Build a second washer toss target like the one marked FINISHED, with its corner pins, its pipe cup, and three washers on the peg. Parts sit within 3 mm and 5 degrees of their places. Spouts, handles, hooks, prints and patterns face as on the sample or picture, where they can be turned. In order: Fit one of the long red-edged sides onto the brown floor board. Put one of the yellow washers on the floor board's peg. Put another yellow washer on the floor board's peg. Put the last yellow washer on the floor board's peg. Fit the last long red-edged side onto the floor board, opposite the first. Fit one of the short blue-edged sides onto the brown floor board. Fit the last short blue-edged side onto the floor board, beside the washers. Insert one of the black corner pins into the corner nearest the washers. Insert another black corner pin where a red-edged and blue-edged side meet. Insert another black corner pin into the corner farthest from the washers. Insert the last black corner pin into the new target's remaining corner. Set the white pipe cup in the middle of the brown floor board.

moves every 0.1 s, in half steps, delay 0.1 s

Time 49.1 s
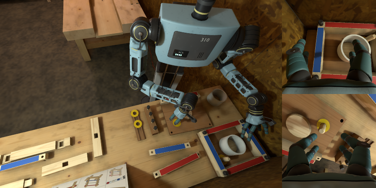C560 R558694322500600499425499434059t518463632i519537631m481537631r481462631e496656364 L675690297522571433405500469112t519566631i519434631m481434631r481566631e637652407

R354496497502532501500
R355500495501532503500
R355500495501532503500
R355500495499532502500e407476549
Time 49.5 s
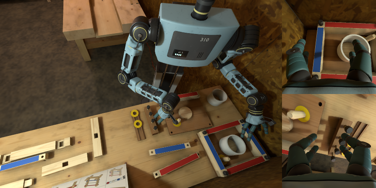C560 R535694321500600500414500449059t518463632i519538631m481538631r481462631e480655373 L675690297522571433405500469112t519566631i519434631m481434631r481566631e637652407

R354500497499532502500
R354502497500530500500
R371522497500528500500
R399558497499522502500
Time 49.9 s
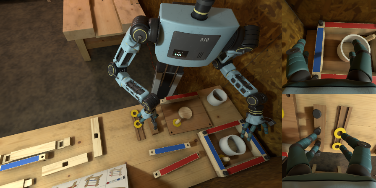C560 R511695320501600500406501465059t518463632i519538631m481538631r481462631e466650382 L675689297522571433405500469112t519566631i519434631m481434631r481566631e637652407

R434586499499514502500
R466598500
R485584501
R497560503
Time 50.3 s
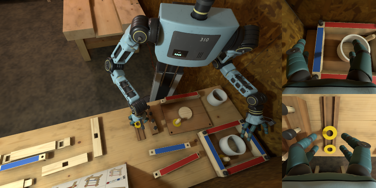C560 R502709320500600500404500471059t518463632i519538631m481538631r481462631e465649386 L675689297522571433405500469112t519566631i519434631m481434631r481566631e637652407

R499534502
hold
R501504503500500500500
hold
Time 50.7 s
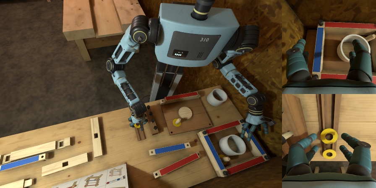C560 R502714320500600500404500471059t518463632i519538631m481538631r481462631e465650387 L675689297522571433405500469112t519566631i519434631m481434631r481566631e637652407

hold
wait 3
R499510502
R498520499
R498534499
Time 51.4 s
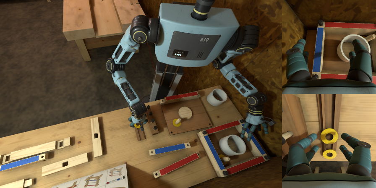C560 R502715320500600500404500471059t518463632i519538631m481538631r481462631e466650386 L675689297522571433405500469112t519566631i519434631m481434631r481566631e637652407

R498540499
R500540500
R499532502t500505500i500495500m500495500r500505500
hold
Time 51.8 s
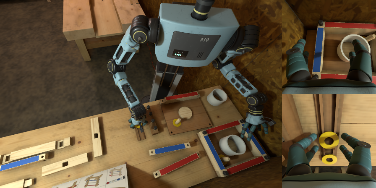C560 R502722320500600500404500471058t518463632i519537631m481537631r481463631e468651386 L675689297522571433405500469112t519566631i519434631m481434631r481566631e637652407

R499508504t500505500i500495500m500495500r500505500
Rt500505500i500495500m500495500r500505500
Rt500505500i500495500m500495500r500505500
Rt500506500i500495500m500495500r500505500
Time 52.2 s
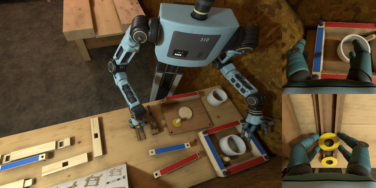C560 R502723320500600500404500471045t518470632i519531631m481531631r481469631e468651386 L675689297522571433405500469112t519566631i519434631m481434631r481566631e637652407

Rt500506500i500495500m500495500r500505500
Rt500503500i500495500m500495500r500505500
Rt500502499i500498499m500498499r500501499
Rt500506498i500492498m500492498r500507498
Rt500511497i500486496m500486496r500514496
Rt500513496i500482495m500482495r500518495
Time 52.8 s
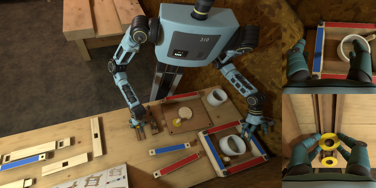C560 R502723320500600500404500471038t518474631i519528631m481528631r481473631e468651386 L675689297522571433405500469112t519566631i519434631m481434631r481566631e637652407

Rr500516496
R501490503
R501472503t500511497e488492498
R499446502
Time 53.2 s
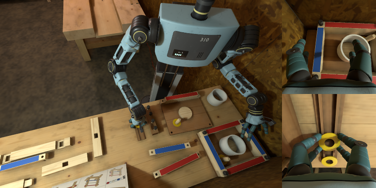C560 R502721320500600500404500471037t519475631i519528631m481528631r481474631e467651386 L675689297522571433405500469112t519566631i519434631m481434631r481566631e637652407

R499414502
R512392502500498500500
R533382504500494500500
R564392505500486500500
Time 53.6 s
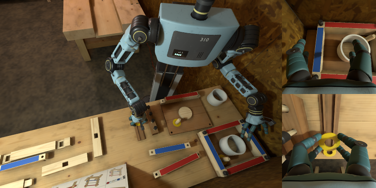C560 R504705320500600500405500470037t519475631i519528631m481528631r481474631e464649386 L674689297522571433405500469112t519566631i519434631m481434631r481566631e637652407

R596416506502480501500
R621446507502474501500
R635470505502472501500
R641486505500470500500e580524440
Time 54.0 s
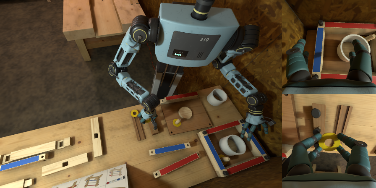C560 R522694321499600500409500458037t519475631i519528631m481528631r481474631e473653378 L675689297522571433405500468112t519566631i519434631m481434631r481566631e637652407

R640494507500470500500e584520441
R642498508498468499500
R642498508501468498500
R642500508501470498500
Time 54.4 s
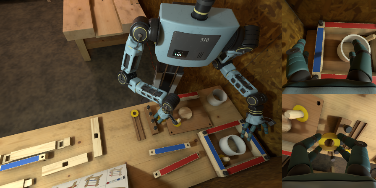C560 R546694322499600500419499442037t519475631i519528631m481528631r481474631e488656368 L675689297522571433405500468112t519566631i519434631m481434631r481566631e637652406

R638504508501470498500
R623514507499474497500
R596526506499480497500
R562532506499486497500
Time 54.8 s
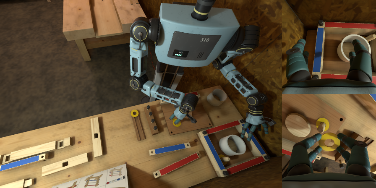C560 R567696323498600500429499430037t519475631i519528631m481528631r481474631e504655362 L675690297522571433405500468112t519566631i519434631m481434631r481566631e637652407

R530528505
R509520503
hold
hold
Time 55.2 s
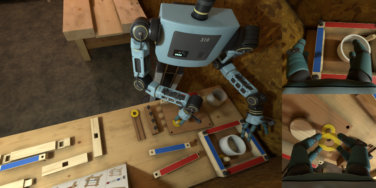C560 R571700323499600500431499428037t519475631i519528631m481528631r481474631e507655362 L675689297522571433405500469112t519566631i519434631m481434631r481566631e637652407

R499500502
hold
hold
R501508503498500499500
R500518504498498499500
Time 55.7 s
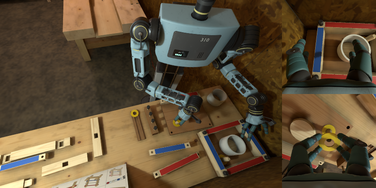C560 R572701323499600500431500428037t519475631i519528631m481528631r481474631e507655362 L675690297522571433405500469112t519566631i519434631m481434631r481566631e637652407

R500526504e496500499
R499534504
R499542502
R497552501
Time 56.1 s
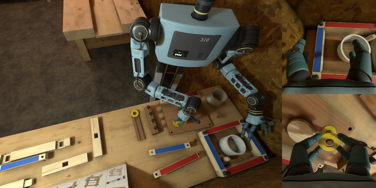C560 R572706323499600500431499427037t519475631i519528631m481528631r481474631e506655362 L675690297522571433405500469112t519566631i519434631m481434631r481566631e637652407

R499558502
R499562502
R499556502
R497544503
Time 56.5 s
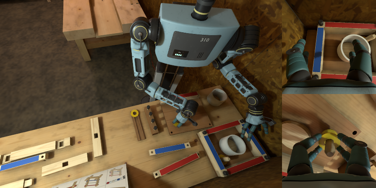C560 R572716323499600500431499427037t519475631i519528631m481528631r481474631e508655363 L675690297522571433405500469112t519566631i519434631m481434631r481566631e637652407

R497526503
hold
hold
Rt500510498i501482495m501482495r501515496
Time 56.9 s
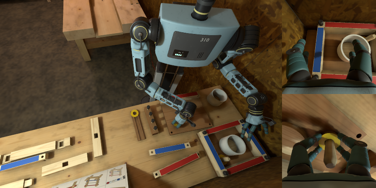C560 R572720323499600500432499427037t519475631i519528631m481528631r481474631e508656364 L675690297522571433405500469112t519566631i519434631m481434631r481566631e637652407

R499500502
hold
Rt500505499i501491498m501491498r501508498
Rt500500499i500501500m500501500r500501500
Rt500498500i500502500m500502500r500498500
Rt500497500i500504500m500504500r500496500
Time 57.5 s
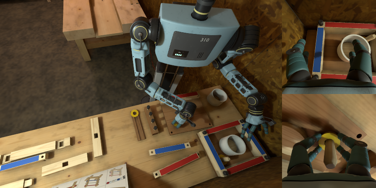C560 R572720323500600499431499427039t519474631i519529631m481529631r481473631e508656364 L675690297522571433405500469112t519566631i519434631m481434631r481566631e637652407

Rt500497500r500497500
hold
Rt500498500i500499500m500499500
Rt500498500i500499500m500499500r500499500
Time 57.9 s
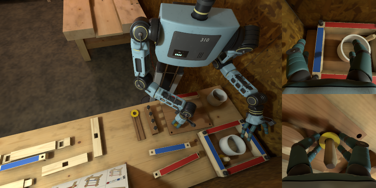C560 R572720323500600499431499427045t519470631i519531631m481531631r481470631e508656364 L675690297522571433405500469112t519566631i519434631m481434631r481566631e637652407

R497490501t500494500i500504500m500504500r500494500
R497474501m500505500
R497446501
R499414502e490496488
R490392505500502500500e486496486
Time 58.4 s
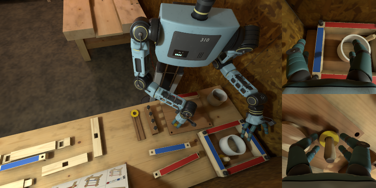C560 R572714323500600499431499427054t519465631i519535631m481535631r481465631e507655363 L675690297522571433405500469112t519566631i519434631m481434631r481566631e637652407

R473382509500506500500e476496489
R441400515500512500500t500497500i500503500m500502500r500498500
R407432521502518501500
R379466528501524503500
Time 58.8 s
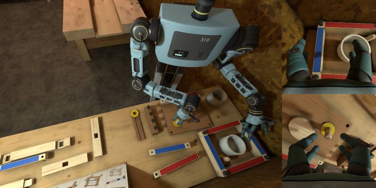C560 R566697324501600499429500430057t519463631i519536631m481536631r481464631e499656364 L675690297522571433405500469112t519566631i519434631m481434631r481566631e637652407

R362486532501526503500
R358496533501528503500
R358500533501528503500
R360500533501528503500e388474572
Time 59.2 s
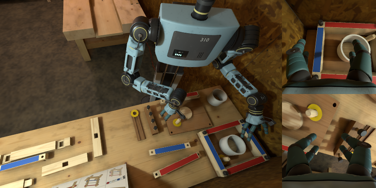C560 R544694329500600499419500442060t519462631i519538631m481537631r481463631e482656375 L675690297522571433405500469112t519566631i519434631m481434631r481566631e637652407

R358500533501528503500
R357500534502528501500
R358500533502528501500
R360504533501526503500
